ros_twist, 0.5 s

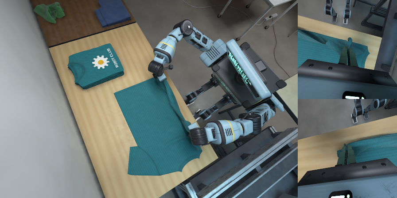R 502 -323 90, -44 5 -90, 11 99 0, 5. L 581 108 183, -43 5 -90, 10 100 1, 5. Base. Camera 952 -28 1005, -28 -21 -94, -83 55 12

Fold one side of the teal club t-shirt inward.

right_twist: {linear: {x: -0.020, y: 0.015, z: 0.000}, angular: {x: 0.00, y: 0.00, z: 0.02}}
right_gripper: {position: 0.007}
left_twist: {linear: {x: -0.023, y: 0.014, z: 0.002}, angular: {x: 0.00, y: 0.00, z: 0.00}}
left_gripper: {position: 0.006}
cmd_vel: {linear: {x: 0.023, y: -0.008}, angular: {z: -0.013}}
